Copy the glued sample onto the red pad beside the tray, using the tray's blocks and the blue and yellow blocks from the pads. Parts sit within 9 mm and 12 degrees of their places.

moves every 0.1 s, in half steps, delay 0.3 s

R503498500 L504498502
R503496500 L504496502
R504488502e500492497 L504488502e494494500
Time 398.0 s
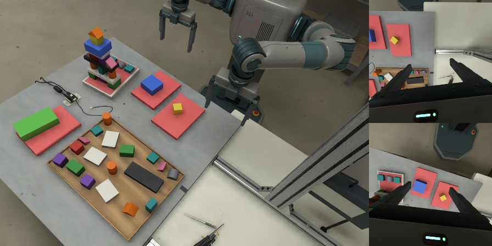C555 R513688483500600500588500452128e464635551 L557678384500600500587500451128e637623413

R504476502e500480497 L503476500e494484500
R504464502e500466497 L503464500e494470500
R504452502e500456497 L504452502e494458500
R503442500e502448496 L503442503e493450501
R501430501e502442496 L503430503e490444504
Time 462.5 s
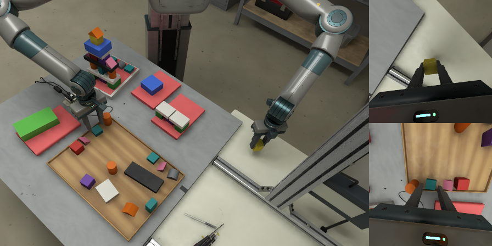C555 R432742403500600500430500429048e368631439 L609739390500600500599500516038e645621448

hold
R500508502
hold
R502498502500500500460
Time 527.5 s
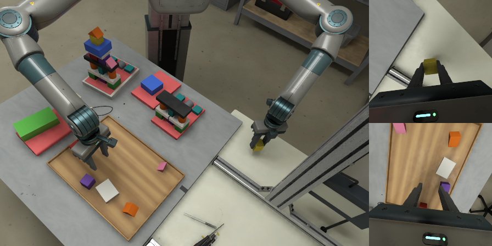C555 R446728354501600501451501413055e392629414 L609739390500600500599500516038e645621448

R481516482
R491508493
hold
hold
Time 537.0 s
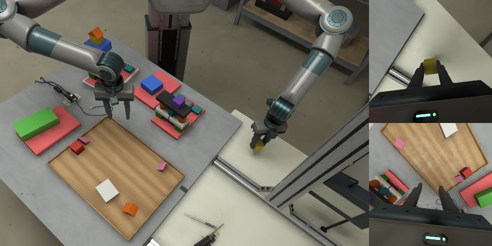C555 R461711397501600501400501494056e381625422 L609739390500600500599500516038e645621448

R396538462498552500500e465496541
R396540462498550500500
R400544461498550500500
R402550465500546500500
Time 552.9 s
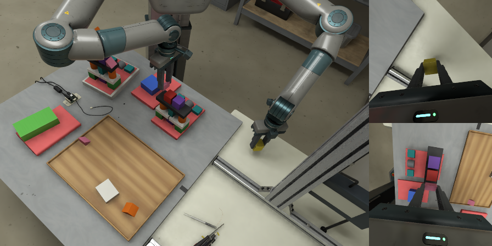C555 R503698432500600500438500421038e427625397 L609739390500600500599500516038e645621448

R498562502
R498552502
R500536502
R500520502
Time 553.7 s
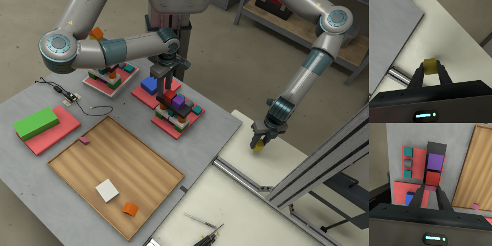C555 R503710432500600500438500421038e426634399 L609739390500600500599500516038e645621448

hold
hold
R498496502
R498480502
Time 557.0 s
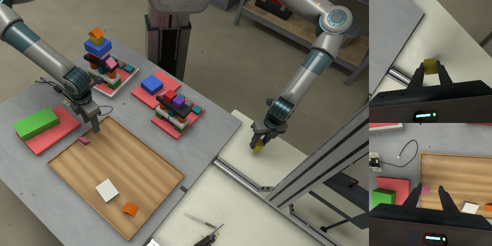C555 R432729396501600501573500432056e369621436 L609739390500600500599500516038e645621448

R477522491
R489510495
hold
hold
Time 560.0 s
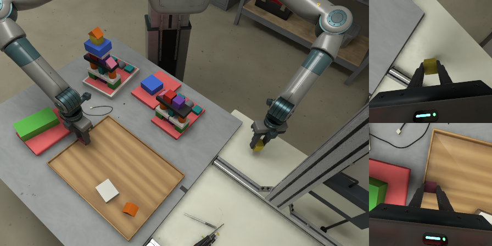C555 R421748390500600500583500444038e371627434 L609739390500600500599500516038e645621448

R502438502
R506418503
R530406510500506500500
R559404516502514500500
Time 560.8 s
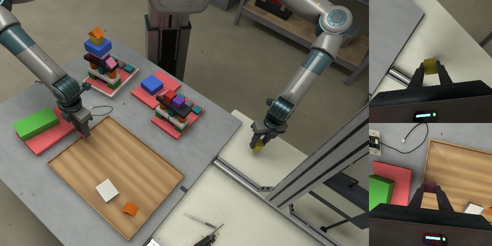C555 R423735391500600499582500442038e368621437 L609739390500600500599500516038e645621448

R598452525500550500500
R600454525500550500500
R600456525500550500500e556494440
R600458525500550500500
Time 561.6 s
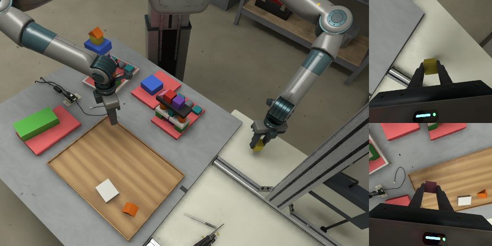C555 R456715398499600500542500409038e380619422 L609739390500600500599500516038e645621448

R600460525500550498500e583500444
R602460524500550498500e587492444
R602460524502550500500
R602460524500550500500
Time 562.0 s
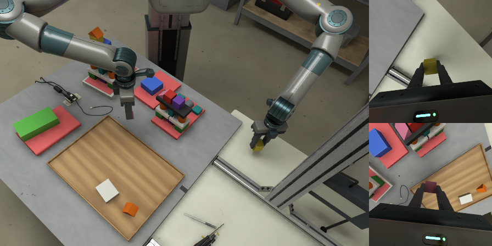C555 R472709402499600500515500401038e391619413 L609739390500600500599500516038e645621448

R600460525500550500500
R601462527500550500500
R601464527500550498500
R603466526500550498500
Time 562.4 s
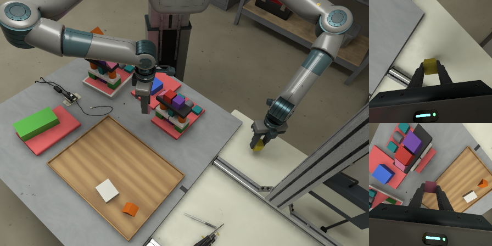C555 R489703405499600501487500401038e406618404 L609739390500600500599500516038e645621448

R602470524500548498500e607494469
R604476524500546500500
R598488525500536500500
R588500522500526500500
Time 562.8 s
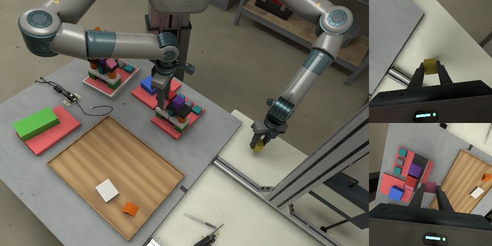C555 R503698409500600500463500407038e422617398 L609739390500600500599500516038e645621448

R563516518
R540524513500506498500
R519522507
hold
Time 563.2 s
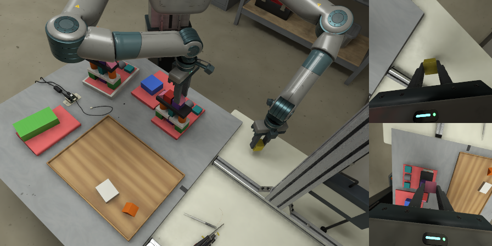C555 R519694412499600501442500419038e439617394 L609739390500600500599500516038e645621448

hold
hold
hold
hold
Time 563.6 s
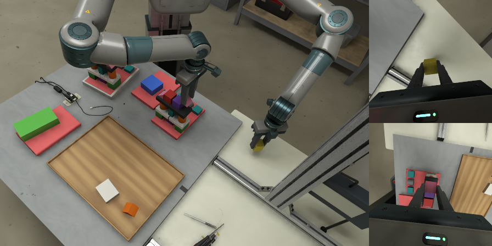C555 R527698414500600501438501421038e445620393 L609739390500600500599500516038e645621448

hold
R494498501
hold
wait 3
R498520502498502500500
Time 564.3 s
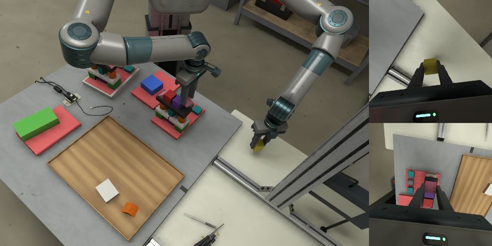C555 R527698414500600501438501421038e444620393 L609739390500600500599500516038e645621448

R498540502
R496560503
R498564500498500500500
R498552502
R498536502e506520503
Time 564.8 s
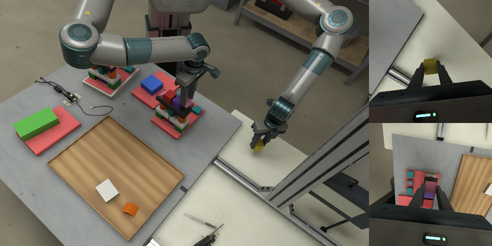C555 R526699414500600500438500421038e445622393 L609739390500600500599500516038e645621448

R498520502e504508501
R498510502
hold
R498502502500500500515
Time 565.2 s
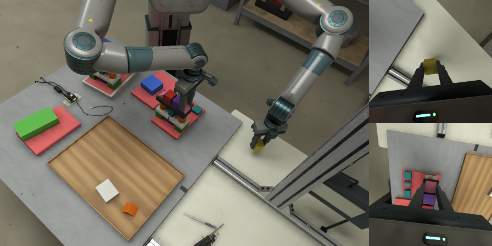C555 R526710414499600500438499422038e445628394 L609739390500600500599500516038e645621448

hold
hold
R498498500
R498494500
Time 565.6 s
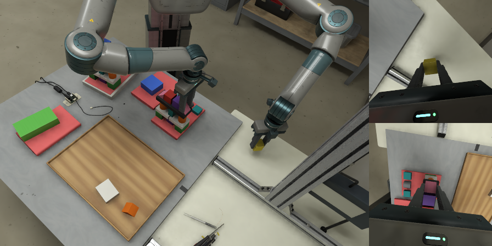C555 R526711414500600500438499421038e445628394 L609739390500600500599500516038e645621448

R498480502
R496462503
R496440501
R489426493
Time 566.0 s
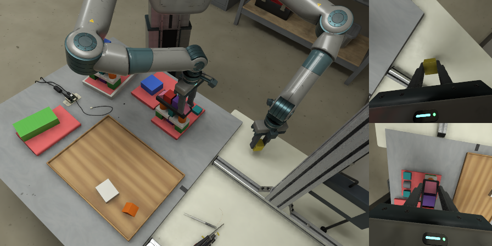C555 R526711414499600500438499422053e446628394 L609739390500600500599500516038e645621448

R467434466
R439458438500502500500
R415488413500504500500
R404514400500506500500
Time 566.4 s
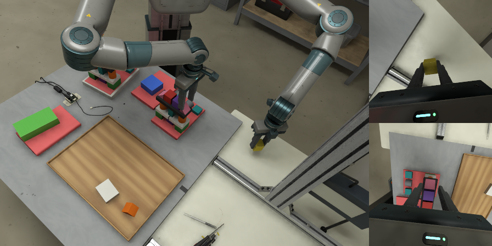C555 R525702413500600499438499422053e445623394 L609739390500600500599500516038e645621448

R401530396500508500500e404506523
R401540398500508500522e414506524
R403544398500508500500
R404544400500508500500
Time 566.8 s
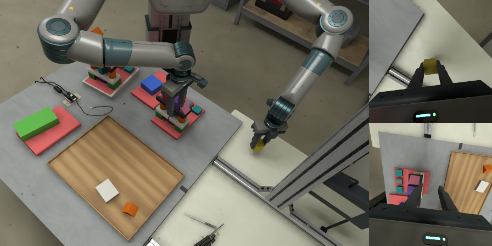C555 R513700399500600500436500423053e431620395 L609739390500600500599500516038e645621448

R404546400498508500500
R404546400498506500500
R403548398498506500500
R406548400498506500500
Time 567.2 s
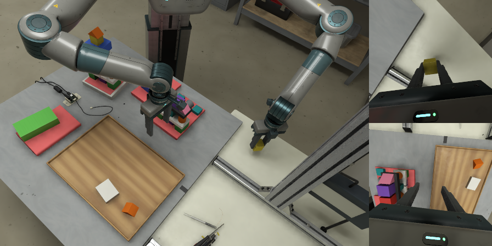C555 R498707383500600501433500426075e418621399 L609739390500600499599500516038e646621448

R406548400498508500500
R406548400498508500500
R406550400498508500500
R408554402498508500500e506524503
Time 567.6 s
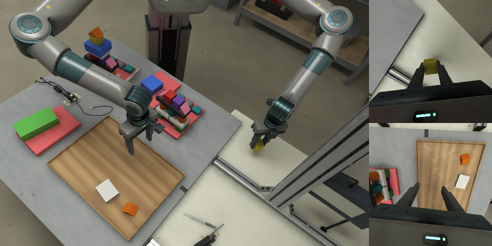C555 R482715366500600501430500428075e410624403 L609739390500600499599500516038e646621448

R413558407498508500500
R418564414
R432564429496504501500
R446564443
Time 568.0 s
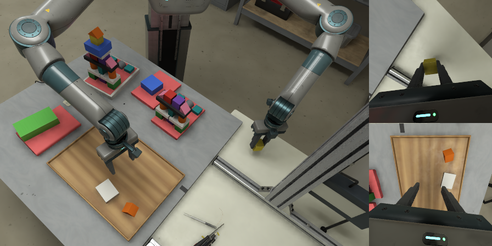C555 R469723352500600501428501431075e408628405 L609739390500600499599500516038e646621448

R465556462496502501500
R481546478
R493528491
R498514498
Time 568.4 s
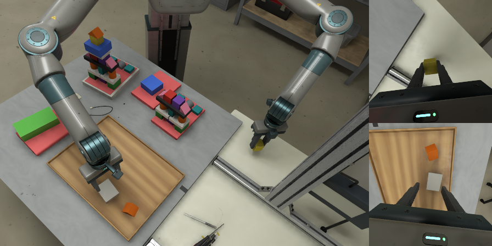C555 R456735338500600500426500433075e411634404 L609739390500600500599500516038e645621448

hold
hold
hold
hold
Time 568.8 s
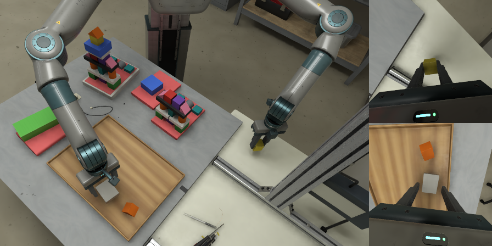C555 R454740336500600500425500434075e414638404 L609739390500600500599500516038e645621448

hold
hold
R502496502
R504496501
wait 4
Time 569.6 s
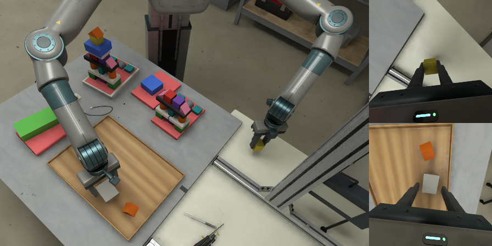C555 R455740336500600499425500433075e414638404 L609739390500600500599500516038e645621448

R499512504
R499528504502500500500
R499544504
R500550502
R500546502
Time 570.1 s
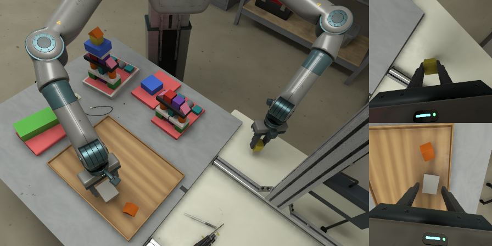C555 R455740336500600499425500433075e415638404 L609739390500600500599500516038e645621448

R500534502
R501520504
hold
hold
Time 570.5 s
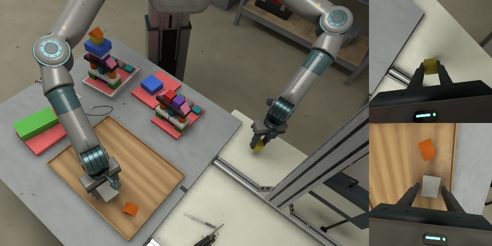C555 R455748336500600501425501434075e418643404 L609739390500600500599500516038e645621448

R500498502498500502460
R500498502498500502460
R500498502500500500460
R500498502500500500490
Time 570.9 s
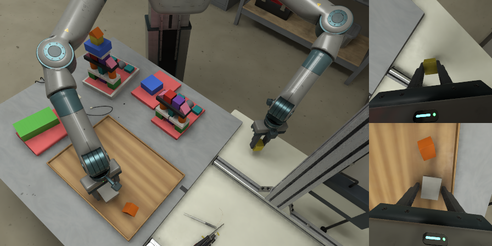C555 R455750336500600501425500434075e420644404 L609739390500600500599500516038e645621448

R500498502500500500490
R500496502500500500490
R500494502
R500480502
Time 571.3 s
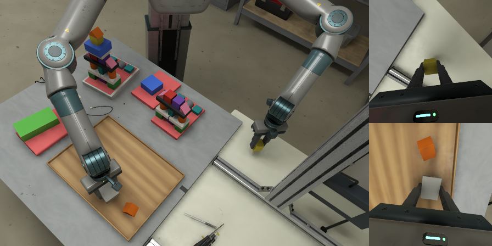C555 R455751336500600500425500434057e420645404 L609739390500600500599500516038e645621448

R501462504
R501436506
R504414512
R513394524500498500500
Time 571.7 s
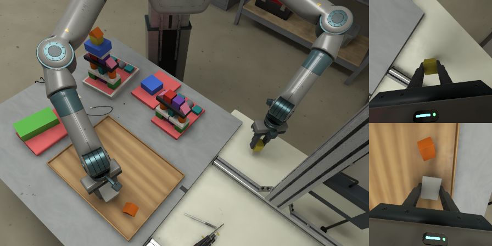C555 R455749336500600500425500433057e420644404 L609739390500600500599500516038e645621448

R526380539500496500500
R540380559502494500500
R551388578502494500500e459436508
R561402595502494500500e470444504
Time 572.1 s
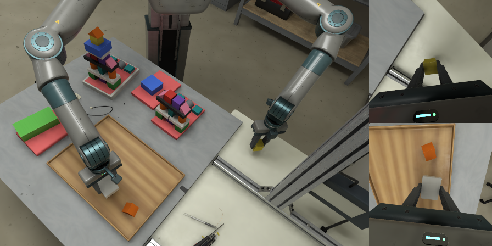C555 R456736338499600500426499433057e414637404 L609739390500600500599500516038e645621448

R569416606502492500500
R576432615502492500500
R579444618502492500500
R581454622502494500500
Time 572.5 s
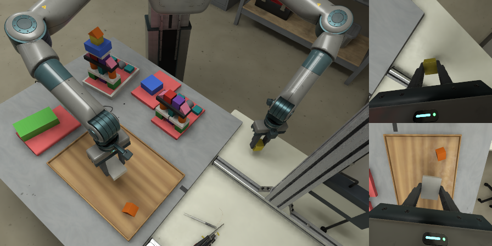C555 R463720347500600499428499431057e405626405 L609739390500600500599500516038e645621448

R583460622504494499500
R584464624504494499500
R584464624502492500500
R584464624502492500500e547486475
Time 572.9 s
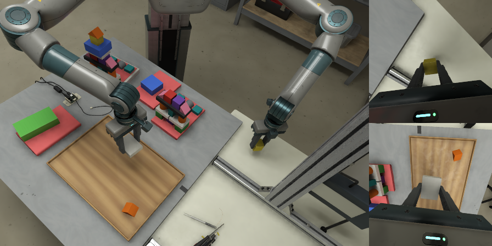C555 R475710365499600499431499428057e403621406 L609739390500600500599500516038e645621448

R584464624502492500500e559486472
R584464624502492500500
R584466624
R581466620502494500500
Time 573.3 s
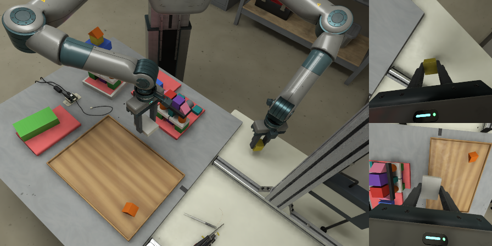C555 R490704387500600499434499425057e407620404 L609739390500600500599500516038e645621448

R577470617502494500500
R569478606
R559484591
R546494570
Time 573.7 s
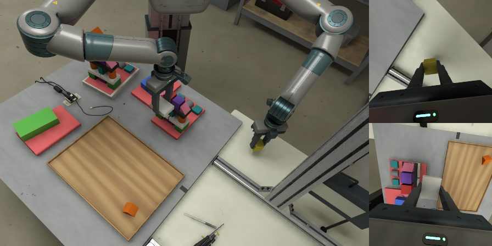C555 R504699406500600500436499423057e419618399 L609739390500600500599500516038e645621448

R531502550
R518506532
hold
hold
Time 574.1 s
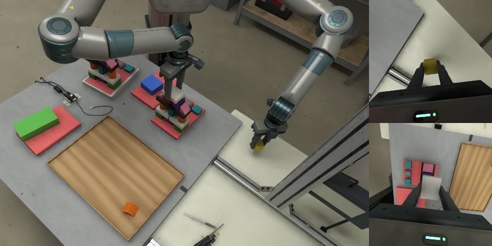C555 R513696420499600500438500422057e432619395 L609739390500600500599500516038e645621448

hold
hold
hold
hold
R496498501
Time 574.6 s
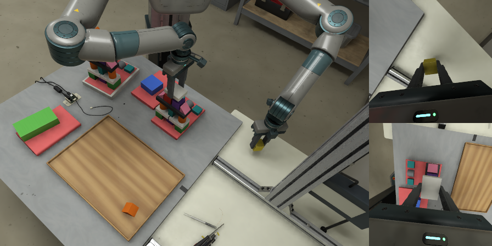C555 R515697423500600500438500422057e436621394 L609739390500600500599500516038e645621448

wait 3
R498500502
hold
hold
R499516504500498500500
R499530504e502516502
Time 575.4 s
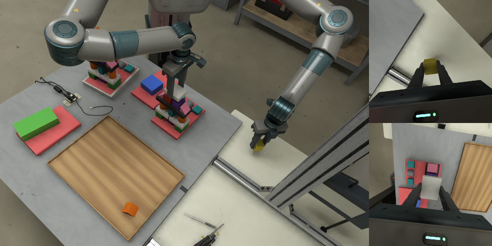C555 R514697423500600500438500422057e435621395 L609739390500600500599500516038e645621448

R499536504
R498528502
R498518502
hold
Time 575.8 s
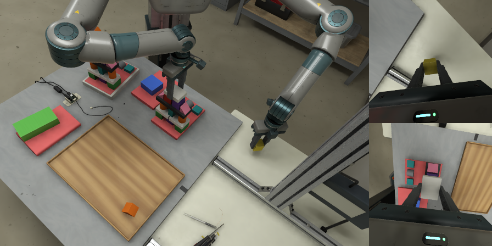C555 R514700423499600501438500421057e436622395 L609739390500600500599500516038e645621448

R498504502
R498500502498500500516
hold
hold
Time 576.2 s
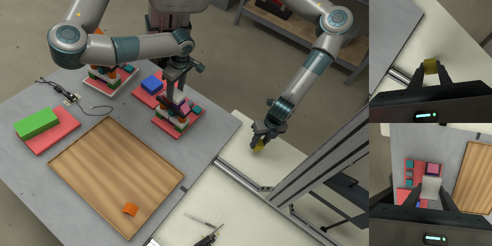C555 R514703423500600500438500421057e436624395 L609739390500600500599500516038e645621448

hold
R498496502
R498482502
R498462502
R498434502
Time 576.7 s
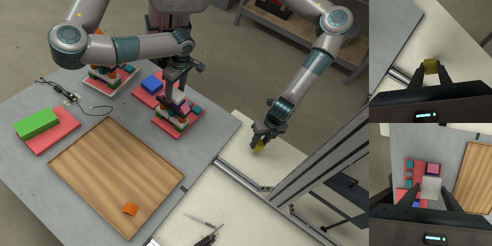C555 R514704423499600500438499421073e436624395 L609739390500600500599500516038e645621448

R495420509
R479432539505500503500
R462460578509500509521e508472497
R446502608514502516500
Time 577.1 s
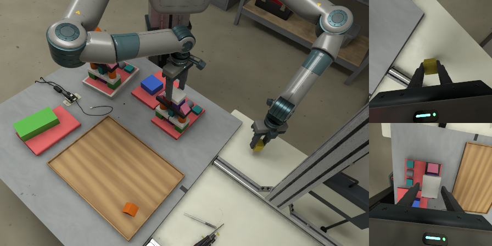C555 R514699423499600500438499421073e436621394 L609739390500600500599500516038e645621448

R438536624517504522500
R435560628520506526500
R435572626522506525500
R436580622521504523500
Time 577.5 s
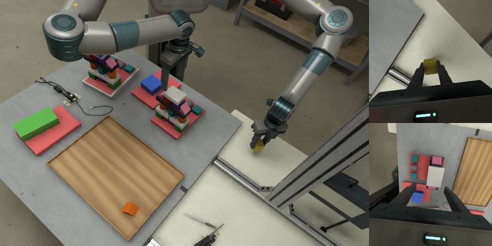C555 R510691432496600503438500421094e437616394 L609739390500600500599500516038e645621448

R437586618519504522500e524596515
R440592607519504522500
R445596596517504520500
R454594575514504516500
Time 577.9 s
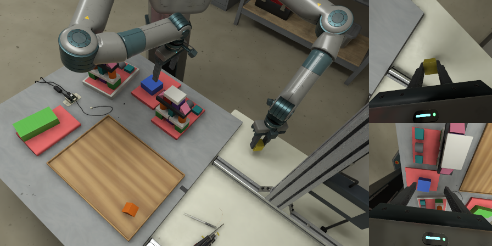C555 R500702452483597514436500423094e443628394 L609739390500600500599500516038e645621448

R463588554512502513500
R476574532
R486558518
R493536509
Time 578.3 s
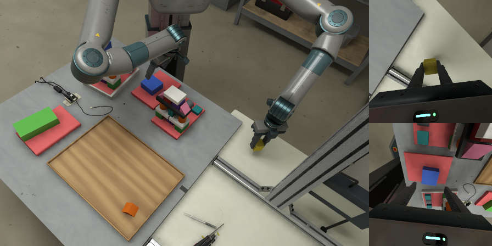C555 R491717468472593524434500425094e445644398 L609739390500600499599500516038e645621448

hold
hold
hold
hold
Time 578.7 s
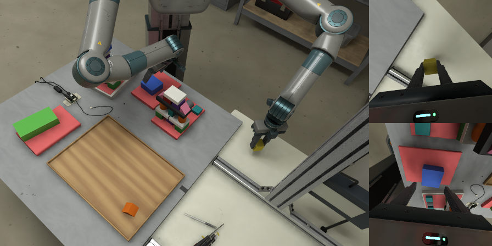C555 R488728472469591527434500425094e444653402 L609739390500600500599500516038e645621448

R500512502
R500528500500502500500
R498548500e493520511
R498560500e492524513
R498562500e494526513
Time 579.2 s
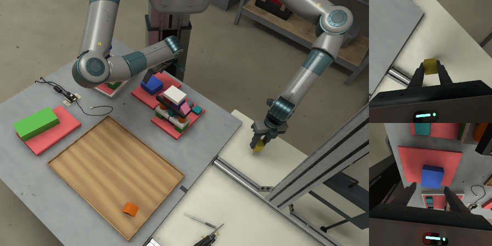C555 R488729472470591527434500425094e443654402 L609739390500600500599500516038e645621448

R498558500e494526515
R498546502e495522511
R498534500
R498520502
